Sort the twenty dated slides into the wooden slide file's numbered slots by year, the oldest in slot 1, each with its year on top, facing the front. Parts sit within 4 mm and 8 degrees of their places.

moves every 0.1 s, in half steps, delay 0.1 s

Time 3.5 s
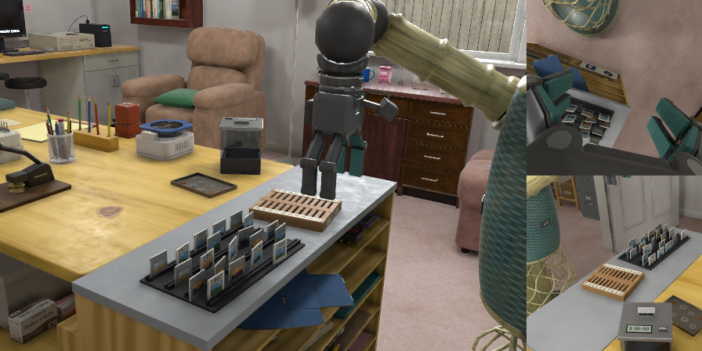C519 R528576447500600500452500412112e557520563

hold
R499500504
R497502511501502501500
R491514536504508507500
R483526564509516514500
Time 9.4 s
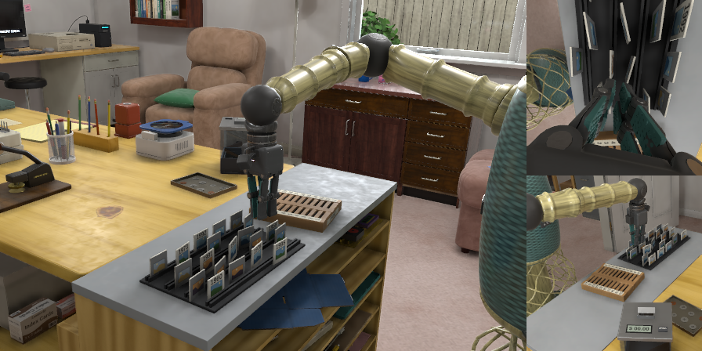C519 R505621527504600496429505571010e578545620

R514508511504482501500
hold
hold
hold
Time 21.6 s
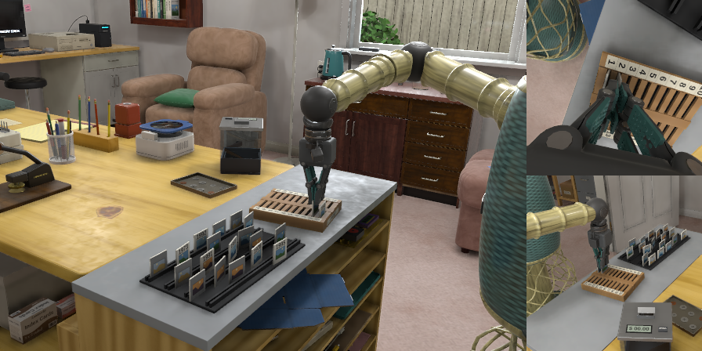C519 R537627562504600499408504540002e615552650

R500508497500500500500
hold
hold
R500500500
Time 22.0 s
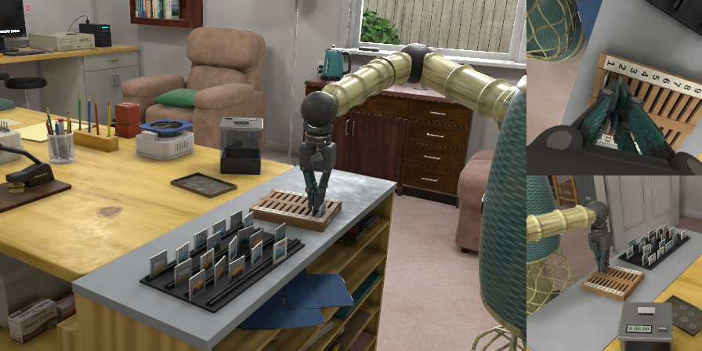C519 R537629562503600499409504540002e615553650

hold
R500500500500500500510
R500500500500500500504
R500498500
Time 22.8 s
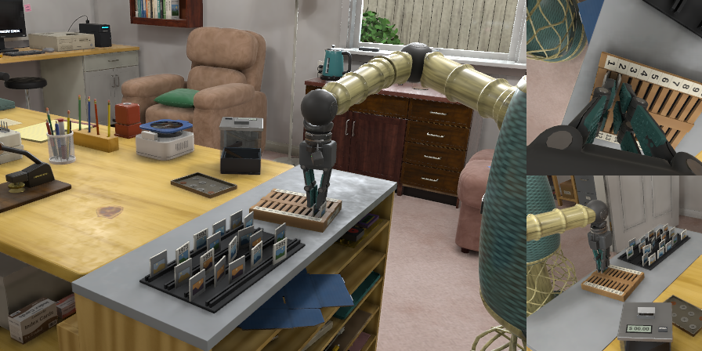C519 R537627562503600499408504540010e615552650

R483454483500504500500e483480486
R464472466501510501500
R441488441501516501500
R420496421501520501500
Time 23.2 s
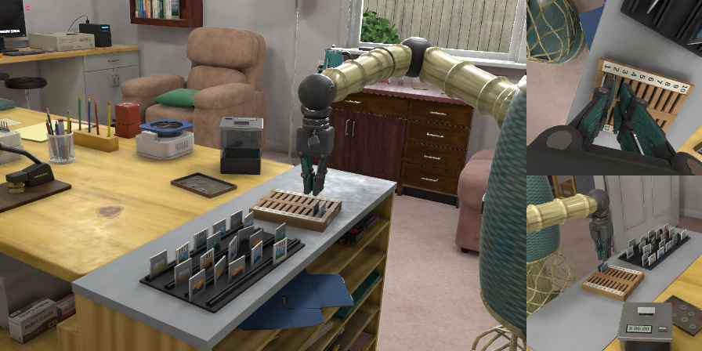C519 R533618559503600499410503543010e612548647

R407500409501524501500e395492425
R403502405500526503500e395498416
R403504405502526504500e400498413
R407508409502524504500
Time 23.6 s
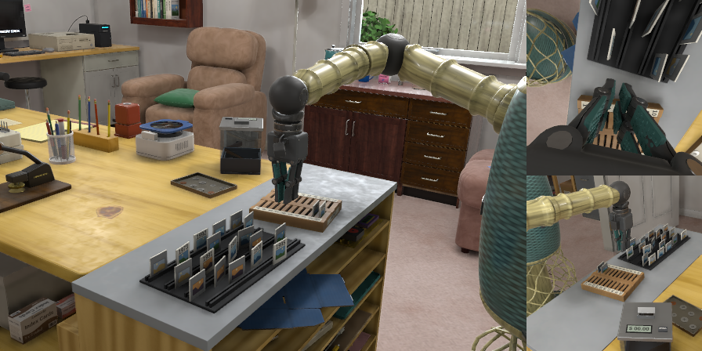C519 R514618540502600499419503558010e590545632

R423520424502520504500
R441530443500516503500
R465526467499510504500
R486516486
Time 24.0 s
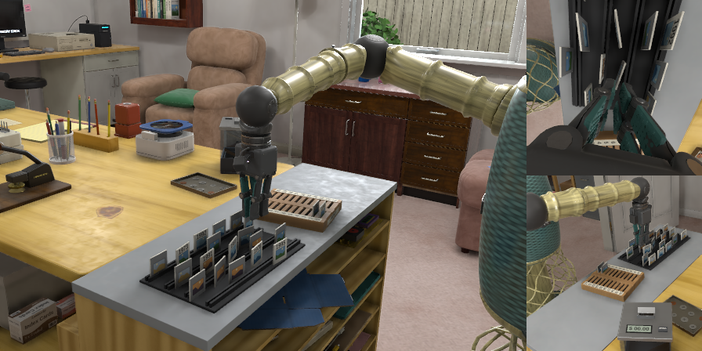C519 R497621524501600500428501570010e573546615

R497508497
hold
hold
hold
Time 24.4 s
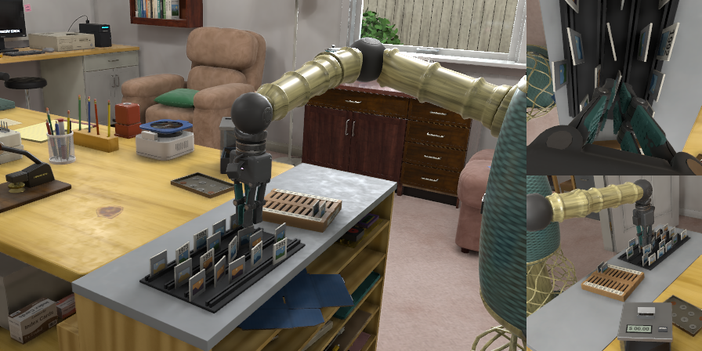C519 R495624522500600500430500571010e571547614

R499510501
R497520503501500499500
R499526501
R500524500
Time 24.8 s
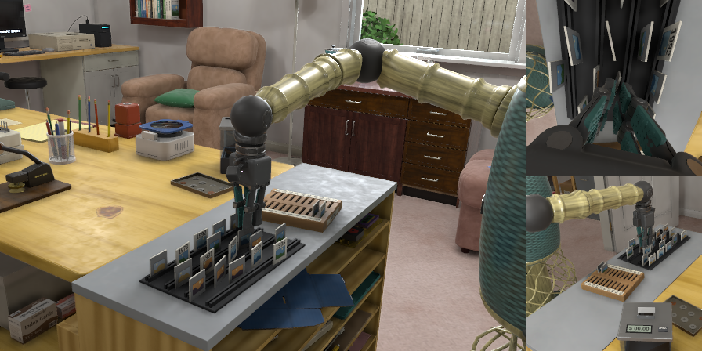C519 R495626523500600500430500571010e571548614

R501516499
hold
hold
hold
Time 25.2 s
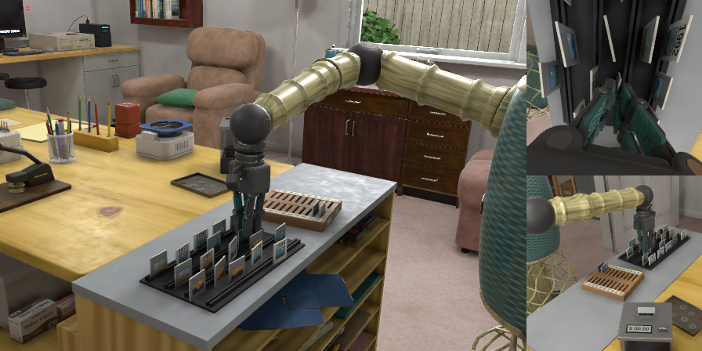C519 R495629523500600500430500571010e570550613

R500498500500500500490
hold
hold
hold
R500496500
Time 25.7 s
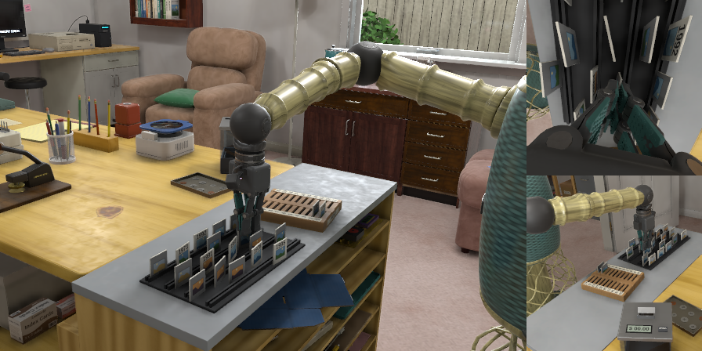C519 R495629523500600500430500571002e570550613

R500488500
R500468500
R500440500e509478503
R500426500500504500500
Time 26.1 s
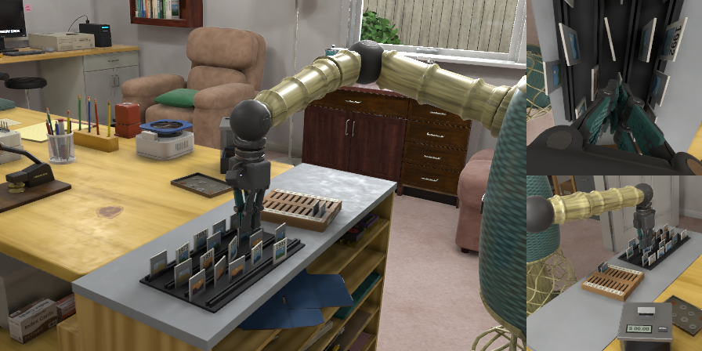C519 R495626523500600500430500571002e571548613

R503432503500508500500
R512452511500524500500
R525476526501552499500
R536492540500578497500
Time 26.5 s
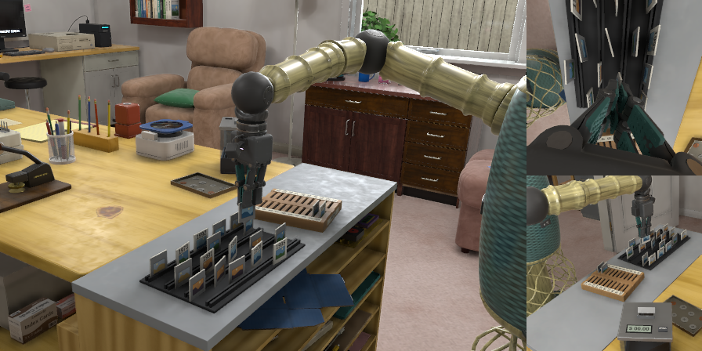C519 R496612524500600500436500577002e574541614

R544498547499596499500
R548498551500604500500e552470541
R547498553501606499500e553472540
R548500551500608497500e553472537
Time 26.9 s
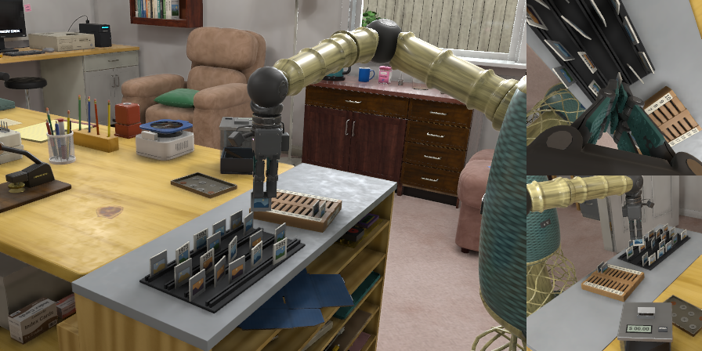C519 R505611533500600500497500600002e584535622

R548500551500606497500e555466533
R548500551501606496500e556466531
R549498553503610497500e557466530
R548500554503612497500
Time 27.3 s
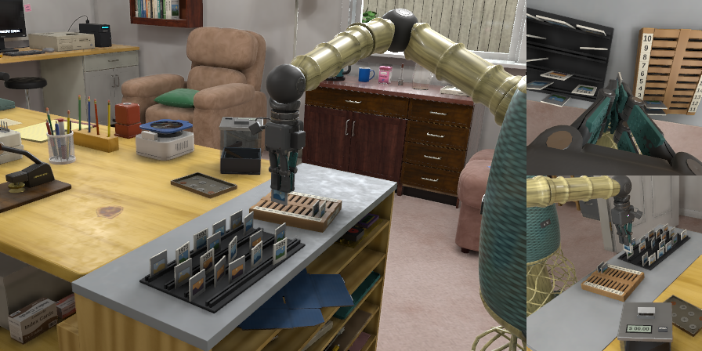C519 R515611544501600499570500572002e596528630

R548502554503610497500
R548506551503606497500e559470523
R542512546503596497500e551480521
R533518537501578499500
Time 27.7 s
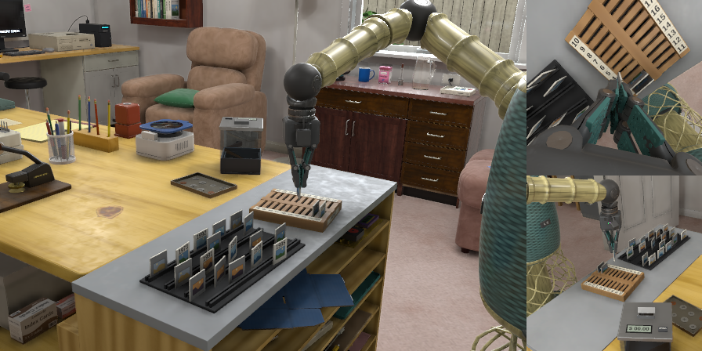C519 R526612556502600499600498498002e609521635

R519518521501546499500
R509510508501520499500
hold
hold
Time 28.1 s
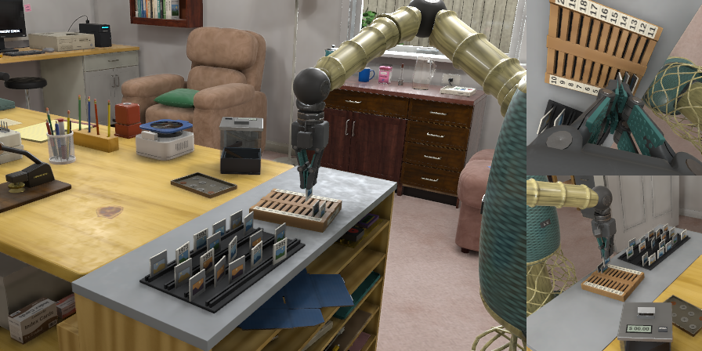C519 R531615561503600499591497460002e615519637

R498514496
R498530493
R500540494
R501540499
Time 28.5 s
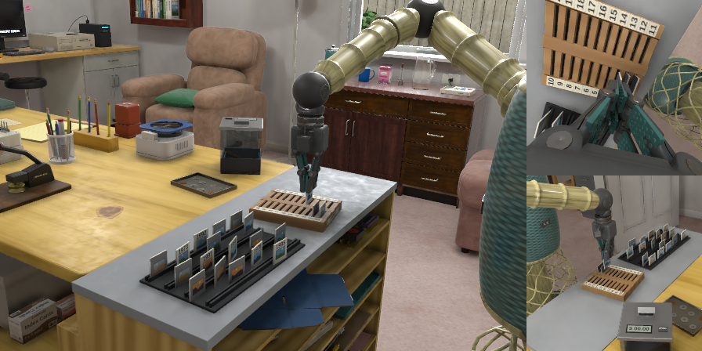C519 R531619561503600499591497459002e613520637

R501536499
R501532499
R501526499499500499500
R501518499
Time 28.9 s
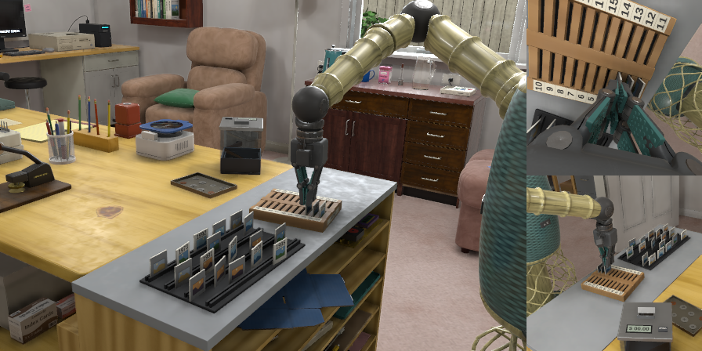C519 R531627560503600499591497460002e610523637

R500508500500500500500
hold
hold
hold
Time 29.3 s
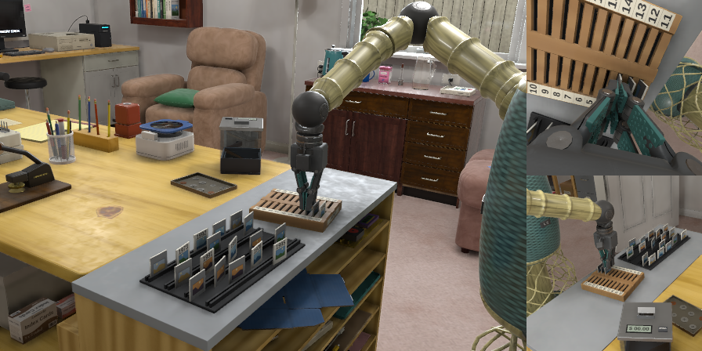C519 R531629560503600498591497460002e610524637

R500500500
hold
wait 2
R500500500500500500510
R500500500500500500504
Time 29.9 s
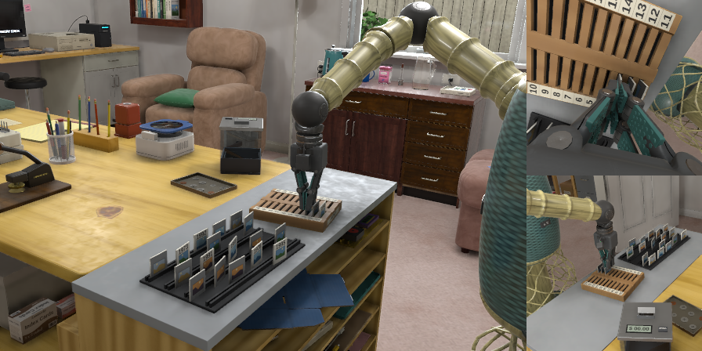C519 R531629560503600498591496460002e610524637

R500498500
R500490497
R500476497
R498454496
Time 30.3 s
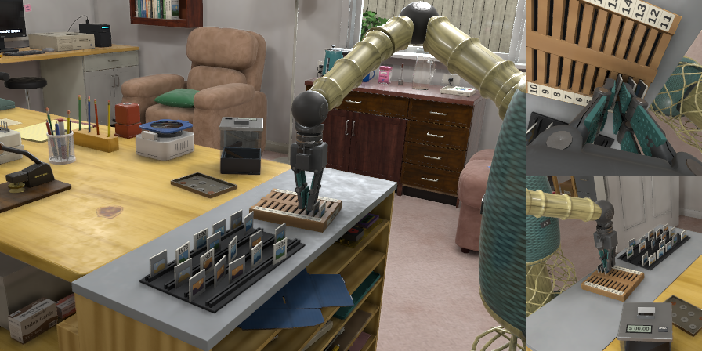C519 R531628560503600498591496460010e610523637

R493446490
R481458474500498500500
R463478451500496500500
R442492425501494501500e427496447
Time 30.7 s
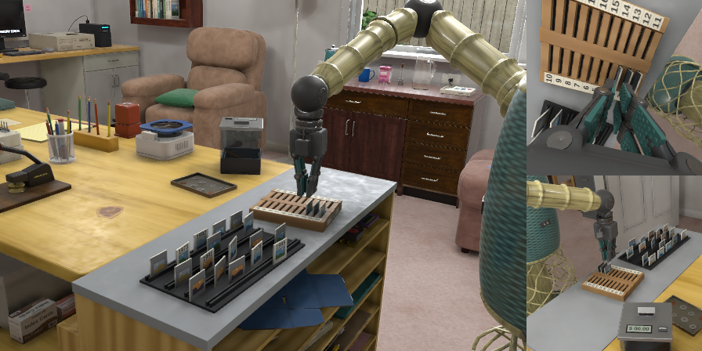C519 R529618558503600498592497460010e610519635

R427498406501494501500e406502430
R418502395501494501500e399502415
R417502390500492503500e403506410
R415500389500492503500e409512407
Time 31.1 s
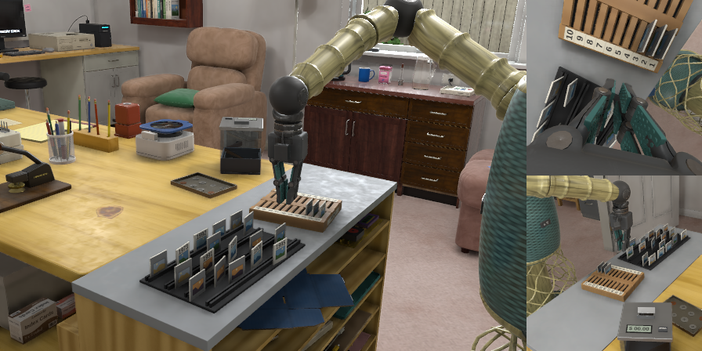C519 R514618539503600499593497464010e592518620

R418502392500494503500e414516407
R418506395500494503500
R425514404500494503500
R442526425499494504500
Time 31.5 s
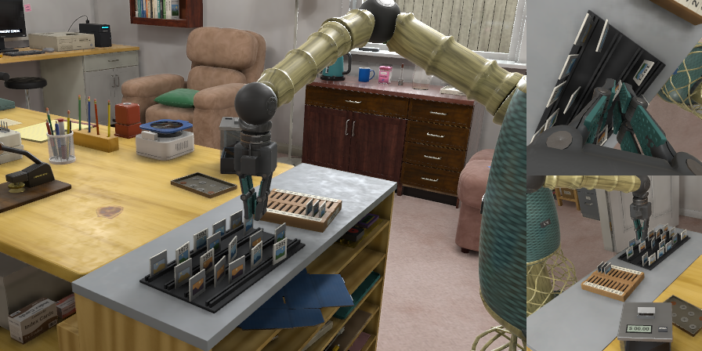C519 R496618516502600500595498469010e572521600

R459530447499496504500
R478524474500498503500
R490514490
hold
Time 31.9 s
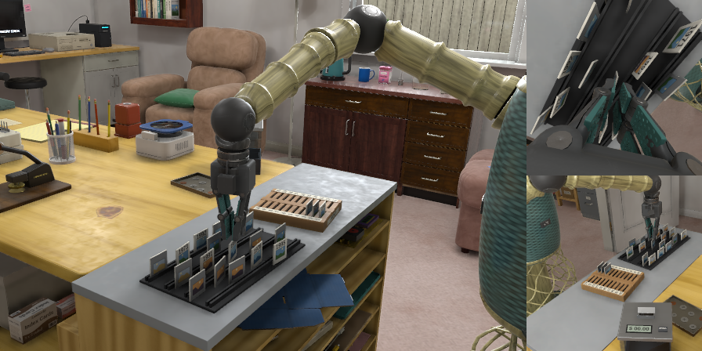C519 R487623504501600500596499472010e563526588

hold
hold
hold
R500510500
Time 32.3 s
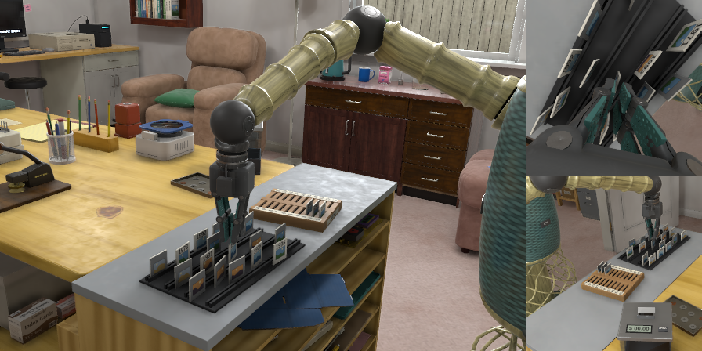C519 R486624504500600500596500472010e563527588

R500520500499498501500
R501526499
R500524500
R500514500
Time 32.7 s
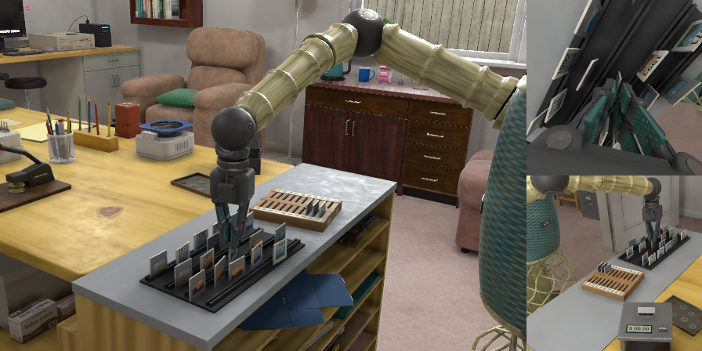C519 R486628504500600499596500473010e562528588

hold
hold
R500498500500500500490
R500500500
hold
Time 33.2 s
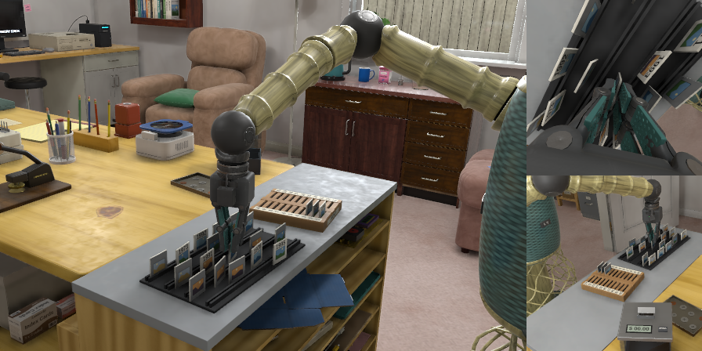C519 R486629504500600500596500473007e562529588

hold
R500498500
R500492500
R500480500
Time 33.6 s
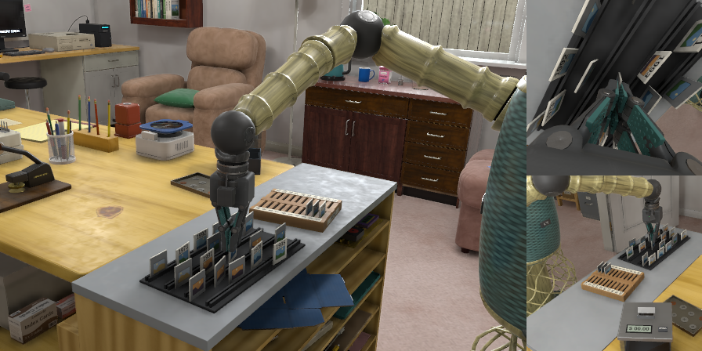C519 R486629504500600500596500473002e562529588

R501454499
R503432500
R504428504e519472509
R510438515500502500500
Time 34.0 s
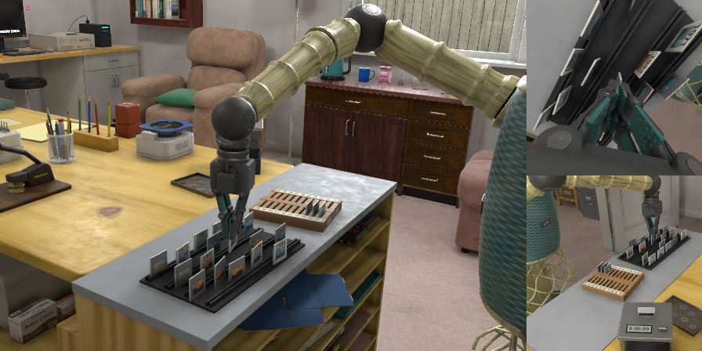C519 R487620504500600499596500473002e564524588

R529464545501504499500
R550484575500506497500
R566496599500506497500
R573500611500506497500e576488600
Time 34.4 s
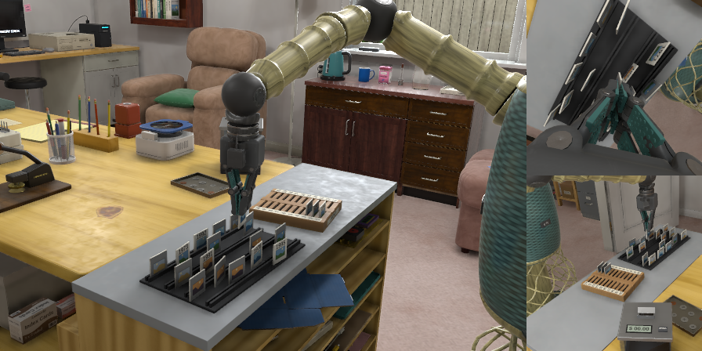C519 R493611513500600500596500470002e572519597

R578500615500508497500e585494603
R578500615500508497500e590496597
R576502614500508497500e593498588
R576506611501508496500e594502584
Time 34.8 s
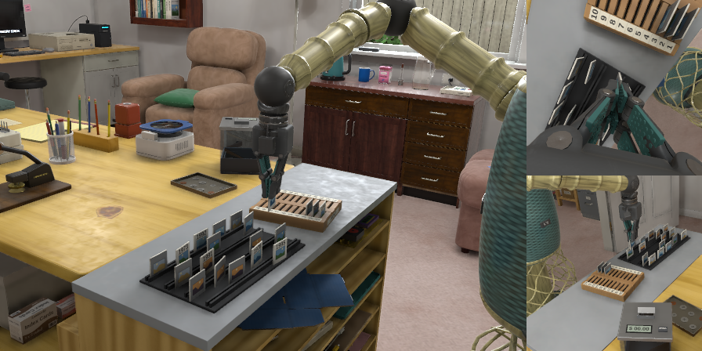C519 R509611537500600499594499465002e590517618

R572514604501508496500
R559522589500506497500
R537520557500504497500
R518512528
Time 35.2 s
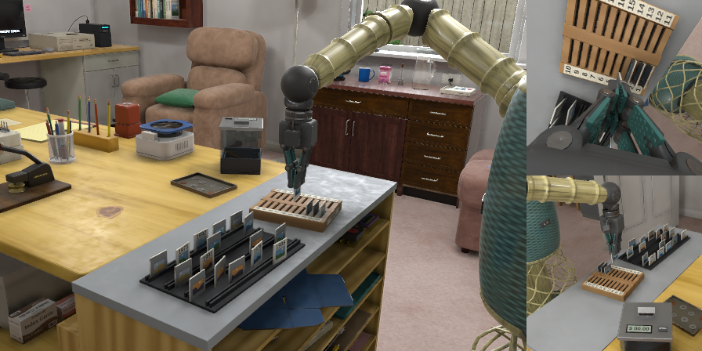C519 R525614559502600499592498460002e610518634

R504506507
hold
hold
R500500500
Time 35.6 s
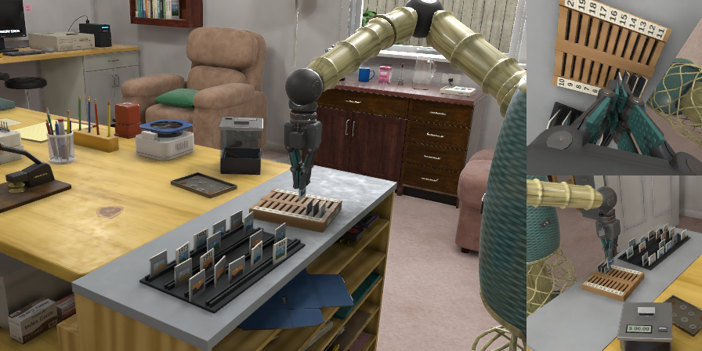C519 R527616563503600499591497460002e612519636

R500502500
R500514500
R501528499
R500536497500498500500
R500538497e487522505
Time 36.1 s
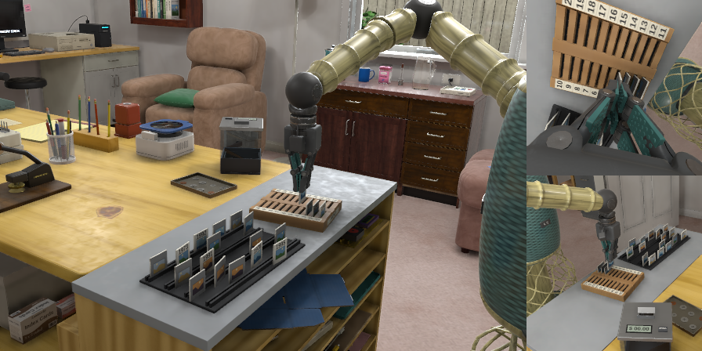C519 R527619563503600499591497460002e612520636

R501536499
R500532500
R500524500
R500518500
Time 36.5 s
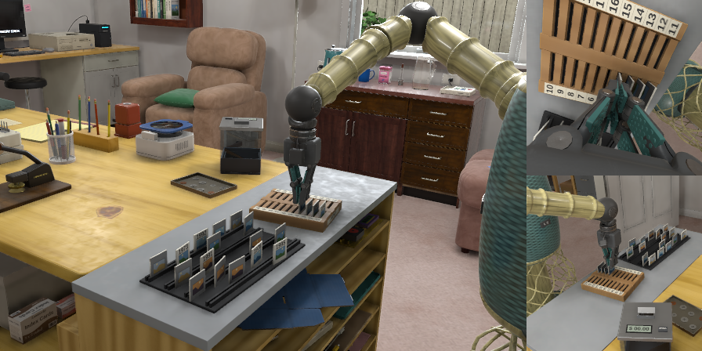C519 R527627562503600499592497460002e609524637

R500508500
hold
hold
hold
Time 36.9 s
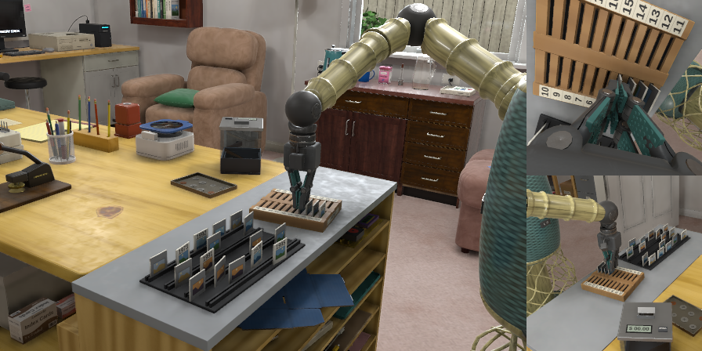C519 R527629562503600499592497460002e608525637

hold
hold
hold
hold
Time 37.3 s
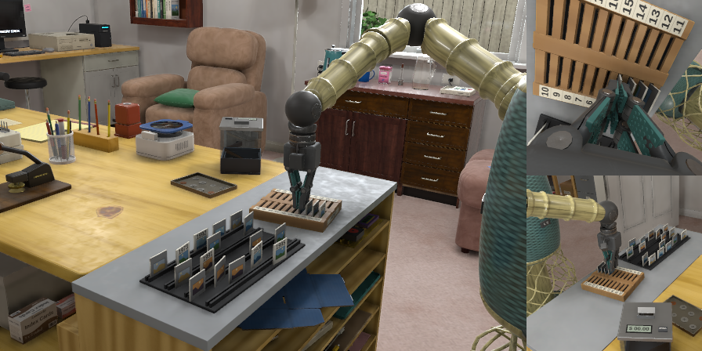C519 R527629562503600499592497460002e608525637

hold
R500502500500500500510
R500502500500500500504
R500498500
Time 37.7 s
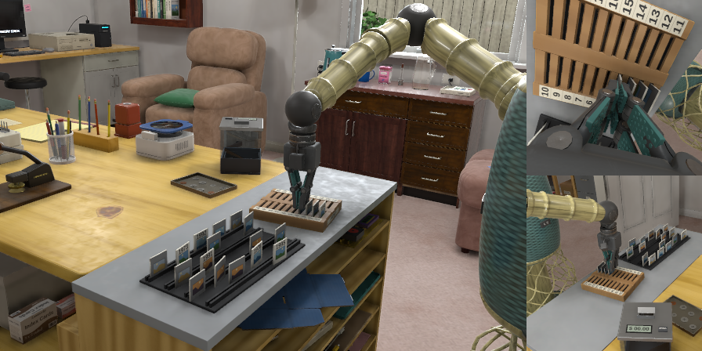C519 R527629563503600499592497460007e608525637

R501488499
R500474497
R498456496
R493446487
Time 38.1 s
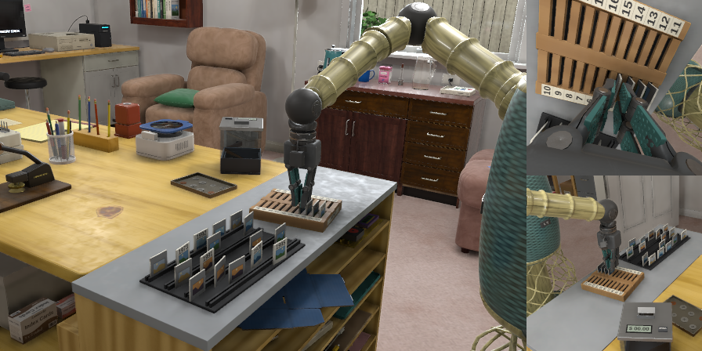C519 R527627562503600499592497460010e609524637

R479456464500502500500
R463476434e448488456
R445492407500504500500e419492434
R435498388501504501500e405494420
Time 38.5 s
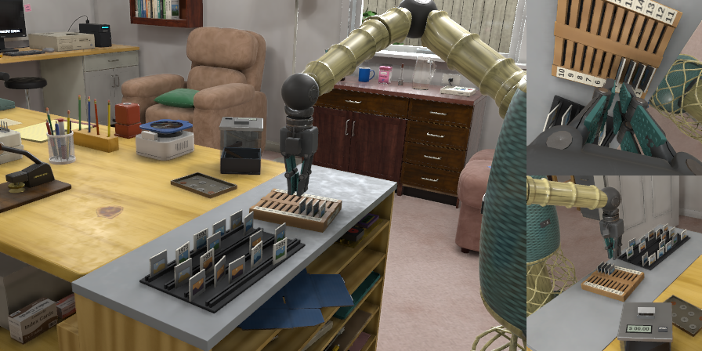C519 R523618555503600499591497460010e605519632

R433498381501504501500e403496410
R432500380500504503500e409500405
R430502379500506503500e414504402
R429500377500506503500e417508399
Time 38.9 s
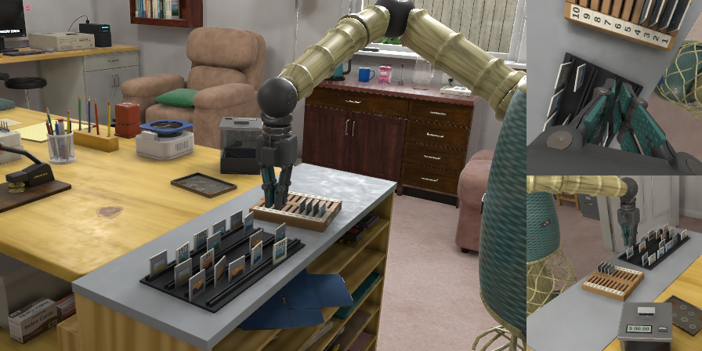C519 R508617531502600500590498457010e584518613

R430500379500504503500
R429500380500504503500
R430500379500504503500
R430502379500504503500
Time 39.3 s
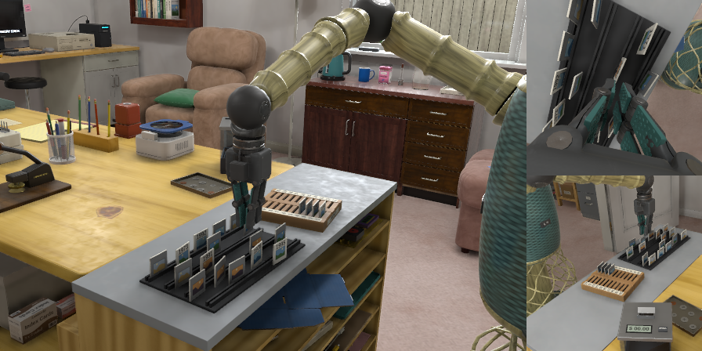C519 R493617504502600500588498453010e567520590

R431506381500506503500
R434512387
R442524401499504504500
R456530425
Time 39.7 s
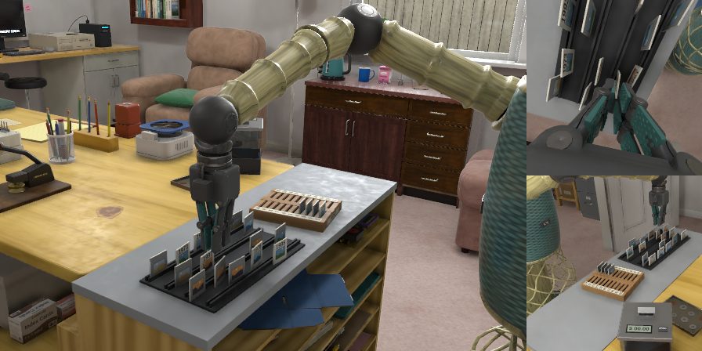C519 R478618479502600500587499450010e554526564

R473524458
R488514483
R494504497
hold
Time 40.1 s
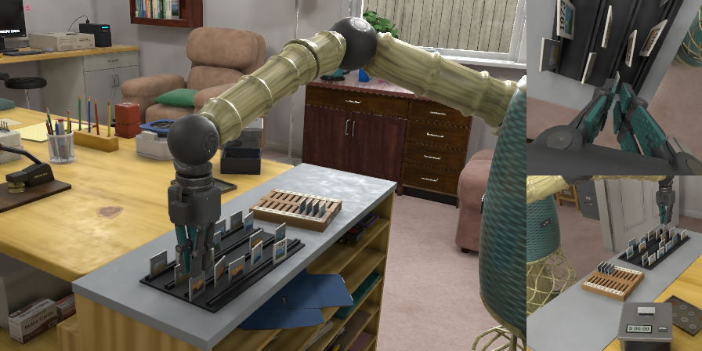C519 R471624468501600500586500449010e550532552

hold
R501500501
hold
R500506500
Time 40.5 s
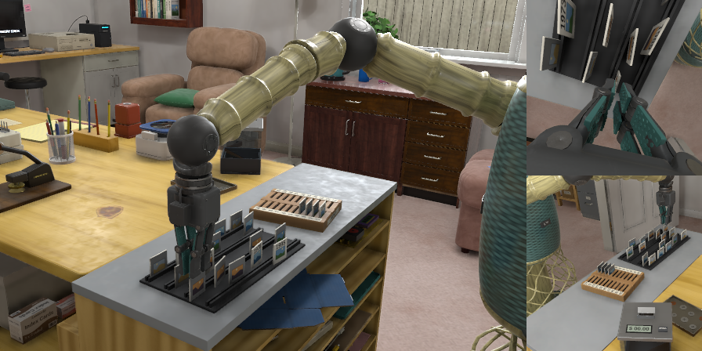C519 R471624468500600500586500449010e550532552

R500516500
R500524500
R500526500
R500520500
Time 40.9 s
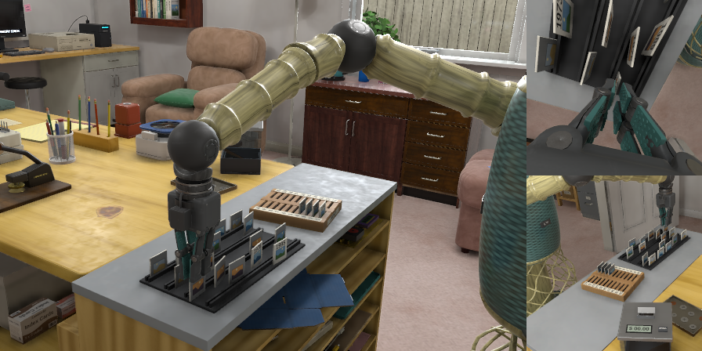C519 R471627468500600500586500449010e549534552

hold
hold
hold
hold
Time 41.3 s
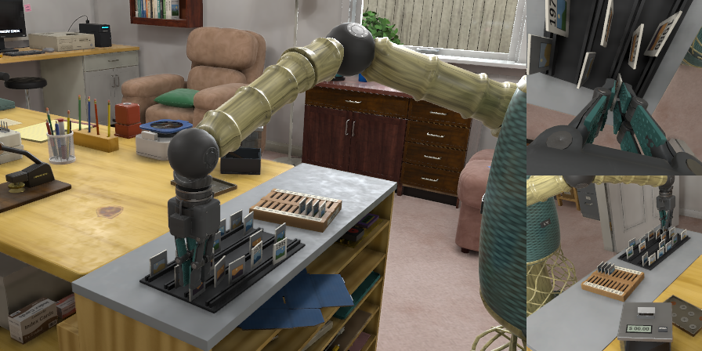C519 R471629468500600500586500449010e549535552

R500500500500500500490
hold
hold
hold
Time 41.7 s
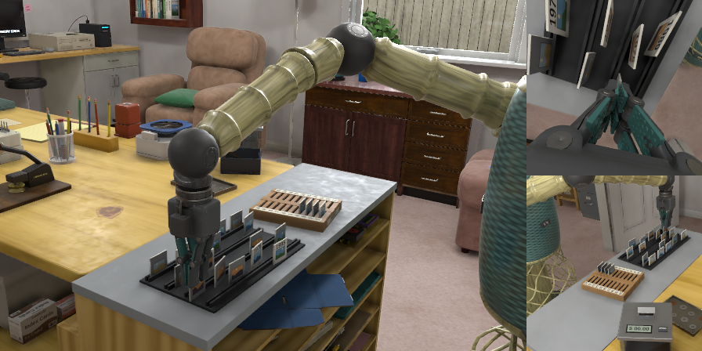C519 R471629468500600500586500449002e549535552

R501496499
R501490499
R500478500
R500452500
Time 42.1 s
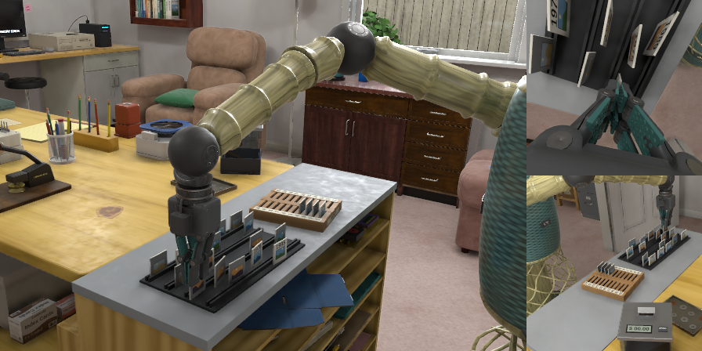C519 R471628468500600500586500449002e549534552

R501430501
R504428507501494499500
R509440520501482499500
R524466550500454500500
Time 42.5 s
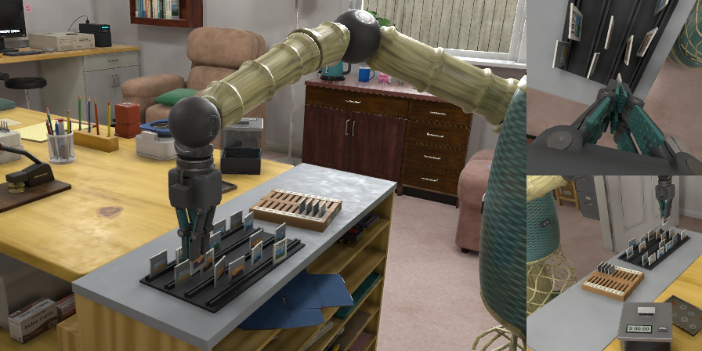C519 R472614469500600500588500453002e551528553

R542486581499426499500
R553496603499408499500e529512627
R557500612500398497500e534524635
R558500610500396497500e540524626
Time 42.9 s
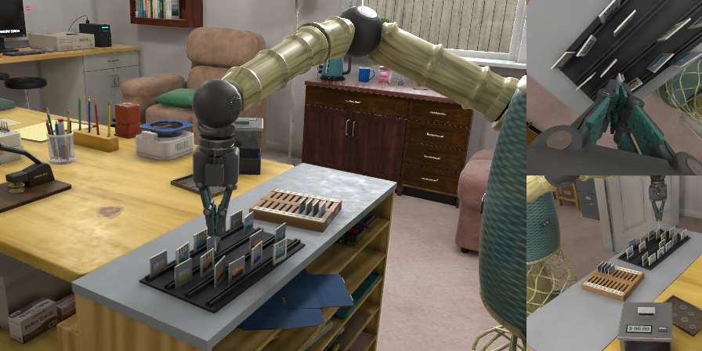C519 R481611487499600500600501507002e557527573

R558500610500396497500e545524621
R558500607500398497500
R556502609500398497500
R555502608499398499500
